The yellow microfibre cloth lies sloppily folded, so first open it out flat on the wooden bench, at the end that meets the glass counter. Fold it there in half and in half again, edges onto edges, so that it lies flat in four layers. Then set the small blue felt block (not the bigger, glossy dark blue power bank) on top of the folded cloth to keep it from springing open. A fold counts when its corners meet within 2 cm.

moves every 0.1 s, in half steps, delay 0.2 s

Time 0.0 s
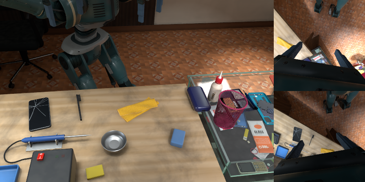C543 R439597446500600500562500579110e370572447 L514606475500600500561500579110e539577540

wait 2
R499500496500504498500
R498502489503510496500
R495504483505516493500
R494504475506522491500e486522498
R493506468508528489500e484524497
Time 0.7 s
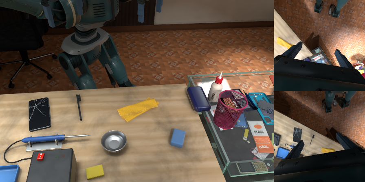C543 R439597444504600502567496574110e369575446 L514606475500600500561500579110e539577540

R494510464510532488500e483534493
R495514459513538486500e486542489
R494518452515542484500e486550487
R497524449519544485500e489554484
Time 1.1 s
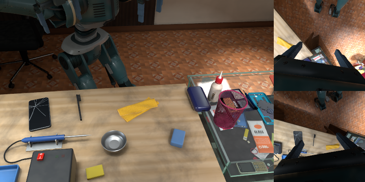C543 R438599436514599508582484554110e366583444 L514606475500600500561500579110e539577540

R499532447522546488500e495556481
R505540446524548490500e502560478
R514546446526548492500e508562475
R521550447529546495500e517560473
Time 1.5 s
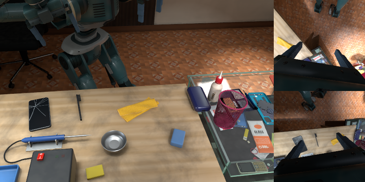C543 R438606424529594517593468518110e365596440 L514606475500600500561500579110e539577540

R531556451531544497500e526560468
R542560455530544503500e536560468
R554562461529542507500e547552466 Le500496500
R563562466529538511500e553542465
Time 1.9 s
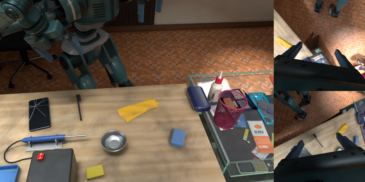C543 R444617413538588527592467477110e371609433 L514606475500600500561500579110e539577540

R572556472524536514500e563536464
R579556479521534520500e567522467
R582550486516534523500e568512471
R581542490510532524500e572504474
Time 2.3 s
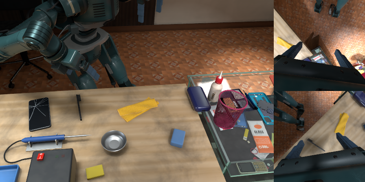C543 R460631406537587534584485447110e385617426 L514606474500600500561500579110e538577540

R581536492506530525500e575494477
R576528493499530526500e574484481
R570520494496528526500e570476486
R564512493490528525500e569470490 Le500500500
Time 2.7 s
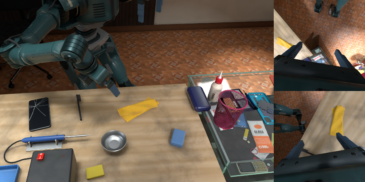C543 R477639404527591531569504428110e402616420 L514606474500600500561500579110e538577540

R557506490486528524500e564466495 Le500502500
R549500486482526521500e559462498
R541494485480526519500e555462501
R535488484481524515500e546466504
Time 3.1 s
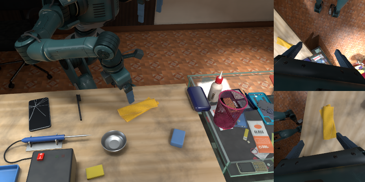C543 R490641402515597518552508415110e416608419 L514606475500600500561500579110e539577540

R527486482480522513500e535464506
R521484483480520511500e529466507
R517484485482516509500e525470508
R514486488487512506500e519474507
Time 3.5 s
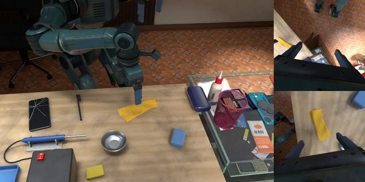C543 R497638398506600502535500406110e425601420 L514606475500600500561500579110e539577540

R510488492489510504500
R505492493493506503500
R503496496
R500500500498500500500
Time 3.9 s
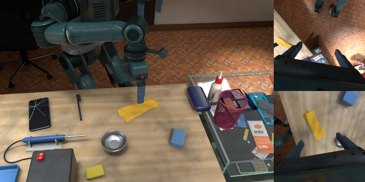C543 R499635396502600494528494404110e429597422 L514606475500600500561500579110e538577540

hold
hold
hold
R500512498502500500486
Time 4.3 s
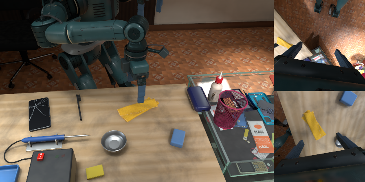C543 R499635396502600493528493404110e429597422 L514606475500600500561500579110e539577540

R498528498502500500460
R500544500500500500461
R500554500500500500460
R500560500500500500460
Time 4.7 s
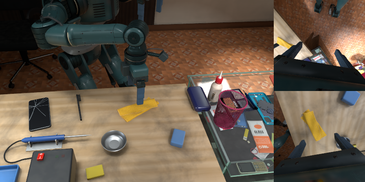C543 R499641396502600493528493404089e428599421 L514606475500600500561500579110e539577540

R500558500500500500460
R500546500500500500460
R500534500500500498464
R500518500
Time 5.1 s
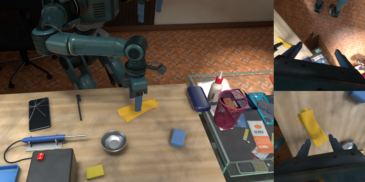C543 R499653396501600494528493404053e427604420 L514606474500600500561500579110e539577540

R500504500500500500500
R500498500
hold
R500502500
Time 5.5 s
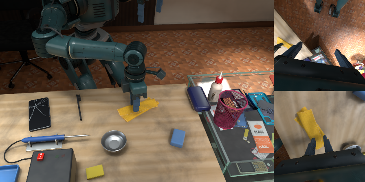C543 R499655396502600494528493404026e427605420 L514606475500600500561500579110e539577540

R504508501
R506516499
R508522499500500500497
R506524499500500500497
R504520499
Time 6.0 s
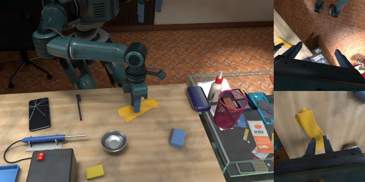C543 R500658396502600494527493404026e428606420 L514606475500600500561500579110e539577540

R500514500
R500508500
hold
hold
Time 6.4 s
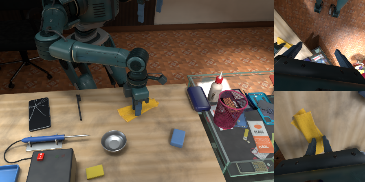C543 R501662396502600494528493404023e428608420 L514606475500600500561500579110e539577540

R500502502500500500495
R499502504500500500490
R497502506
R497500506500500500496
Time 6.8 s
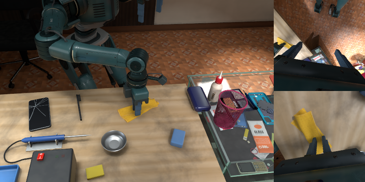C543 R501662396502600494528493404013e428608420 L514606475500600500561500579110e539577540

R499500504
R499500504500500500497
R499502506
R497500506
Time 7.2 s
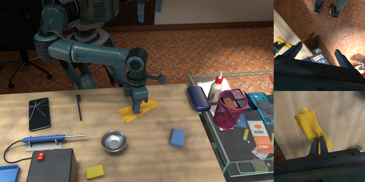C543 R501662397502600494528493404002e427608420 L514606475500600500561500579110e539577540

R499500504
R499500504
hold
hold
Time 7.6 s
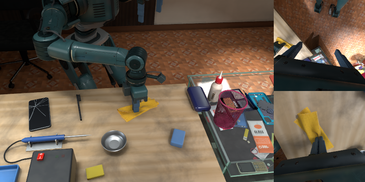C543 R500662398502600494528493404002e427608420 L514606475500600500561500579110e539577540

R500504500504500501500
R500504500508500501500
R496504499506496503500
R490504500504492503500
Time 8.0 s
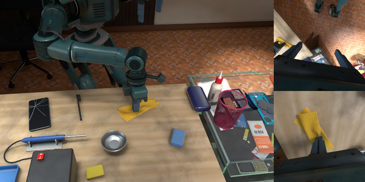C543 R500662398502600496528496404002e427608420 L514606475500600500561500579110e539577540

R482504497506484503500
R477504494506478503500
R473504493504472501500
R468504494502468500500
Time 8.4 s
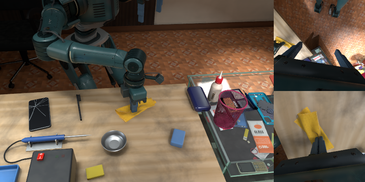C543 R497662398500600500538500408002e426608420 L514606475500600500561500579110e539577540

R467504494502466502500
R465504494502466502500
R467504494500466500500
R465504492500466500500
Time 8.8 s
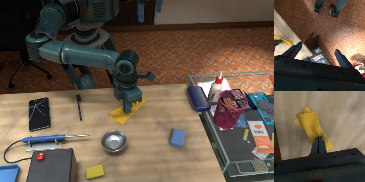C543 R490662397500600500560500420002e419609419 L514606475500600500561500579110e539577540

R465504492502466502500
R467504494502466502500
R470504495500468500500e473492501
R473504493500474500500e475492502
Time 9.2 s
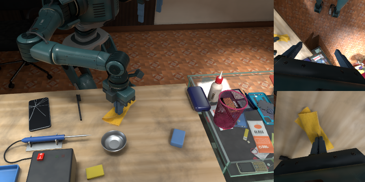C543 R483662395500600500578500438002e413609419 L514606475500600500561500579110e539577540

R478504496502480502500e484502501
R486502498502486502500
R496496499500490500500
R502486498500492500500
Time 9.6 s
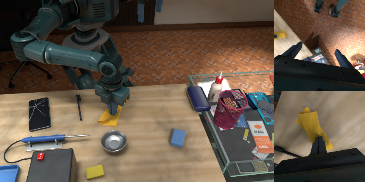C543 R479662395500600500587500451002e409608419 L514606475500600500561500579110e539577540

R510472500500490500500
R514464502500488500500
R512468502500490500500
R508478499500494500500
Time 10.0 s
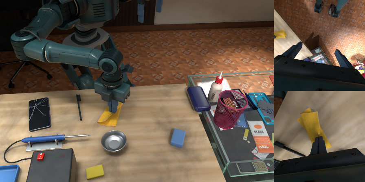C543 R481657395500600500591500458002e411607419 L514606475500600500561500579110e539577540

R504488499500496500500
hold
hold
hold
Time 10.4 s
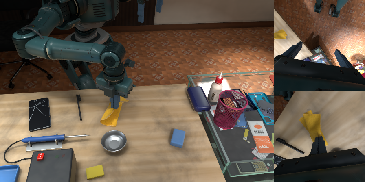C543 R482653395500600500592500461002e412606419 L514606475500600500561500579110e539577540

R506496501500496502500
R512490500501490504500
R522482500503484507500
R531474499502478511500
R537470498502472513500
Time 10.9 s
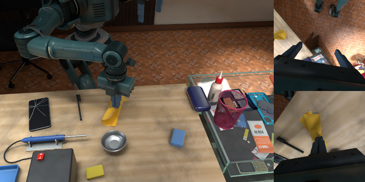C543 R483652395499600501594502465002e414605419 L514606475500600500561500579110e539577540

R543472499504468513500
R550488503502468513500
R558504506500468512500
R560512504500470512500
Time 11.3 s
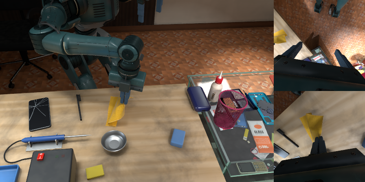C543 R493646395489599502599512488002e432601422 L514606475500600500561500579110e539577540

R558516504500474512500
R550526505499482508500
R542536505
R532538504500498500500
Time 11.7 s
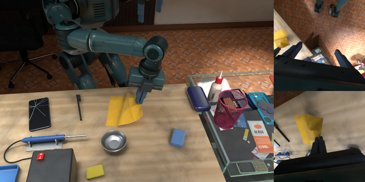C543 R505649396479598498597521509002e450602428 L514606475500600500561500579110e539577540

R522536502500498500500
R514532500
R508526499498500500508
R504512501
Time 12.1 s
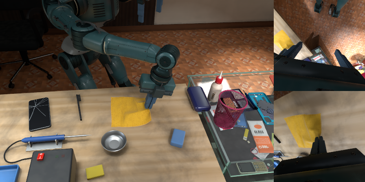C543 R512657396479598498597521511002e457606431 L514606475500600500561500579110e539577540

R502502500500500500513
R500496500
R502492500500500498503
R504486501501500494500
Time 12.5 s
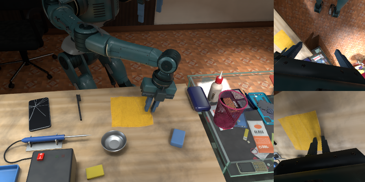C543 R513660397479598497597521511018e457607432 L514606475500600500561500579110e539577540

R504480501502500490504
R503472507501500484500
R503464515501500482500
R496468522503500484500
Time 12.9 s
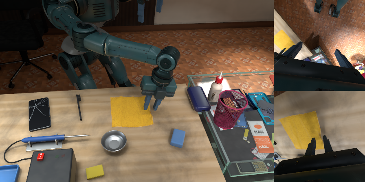C543 R513656397484599498598516511025e453605429 L514606475500600500561500579110e539577540

R494478521502500490500
R496490513
hold
R500500500
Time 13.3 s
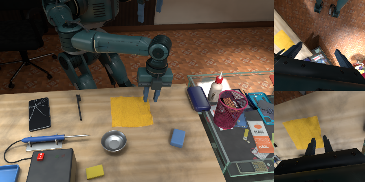C543 R513650401494600499599506511025e445603426 L514606475500600500561500579110e539577540

R500500500
R500502500
R500512498500502498500
R503524492500504498500
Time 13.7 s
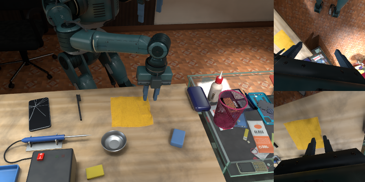C543 R512650401494600499599506511025e445603426 L514606475500600500561500579110e539577540

R504534490500506500500
R504540490500506500500
R501538494
R500532498
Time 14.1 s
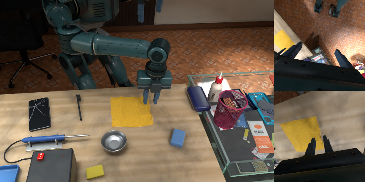C543 R513656400495600500600505508025e446606426 L514606475500600500561500579110e539577540

R498524500
R498518500
R500510498
hold
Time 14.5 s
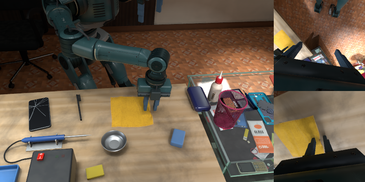C543 R513662399495600500600505507025e446609425 L514606475500600500561500579110e539577540

hold
R498504500500500502494
R496502499500500502489
R494502499
R492502499500500500494
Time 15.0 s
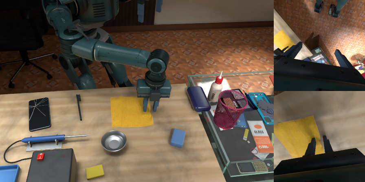C543 R513662399495600499600505507021e446609425 L514606475500600500561500579110e539577540

R492500499
R492500499500500500496
R494500499
R496500499500500500495
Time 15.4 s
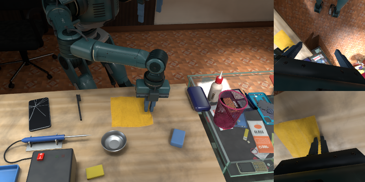C543 R512662399495600500600505507006e444609425 L514606475500600500561500579110e539577540

R496502499
R494500499
hold
R498498500
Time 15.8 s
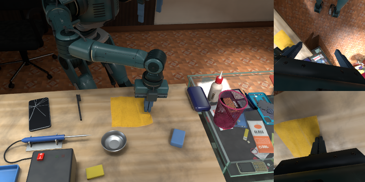C543 R511662399495600499600505507002e443609424 L514606475500600500561500579110e539577540

R496494501501500496500
R490488500502500490500
R482480499501500484500
R476474498502500478500
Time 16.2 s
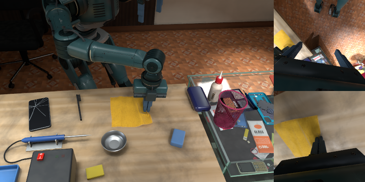C543 R509661399497600500600503507002e439608423 L514606475500600500561500579110e539577540

R470472497503500472500
R466472498504500468500
R462482497504500466500e404502493
R460490497504500466500
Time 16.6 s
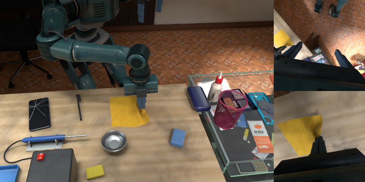C543 R505656398512599500599488507002e427608420 L514606475500600500561500579110e539577540

R458500499503500470500
R458506499503500474500
R458512497502500476500
R458516497501500480500
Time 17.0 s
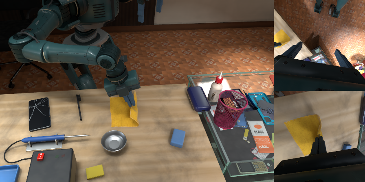C543 R494654398538592502592461506002e401611420 L514606475500600500561500579110e538577540

R464518498502500488500
R470518499
R476516498
R478514498
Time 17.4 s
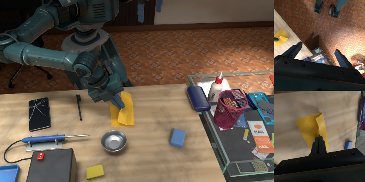C543 R486657397549587503587450506002e389613424 L514606475500600500561500579110e538577540

R488510500
hold
R500500500
hold
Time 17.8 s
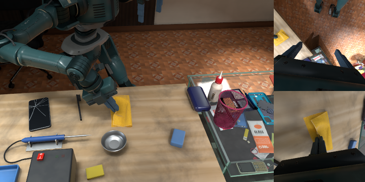C543 R482660397549587503587451506002e387613424 L514606475500600500561500579110e538577540

hold
R492500499
R486500500500500498514
R488498500500498498508
R494496499500498500515
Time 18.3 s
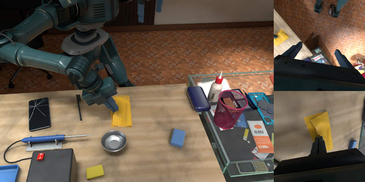C543 R481660397549587503587451506002e385613425 L514606475500600500561500579110e538577540

R496496499
R494492499500502502508
R488482498499502506500
R484474497500502512504
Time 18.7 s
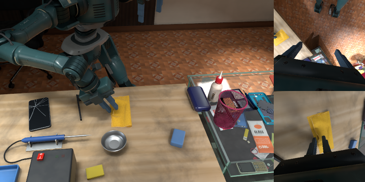C543 R480659397549587504587450506022e384613425 L514606475500600500561500579110e538577540

R488474498499510518500
R496478497499524518504
R507484495501538516500
R515490495502548514504
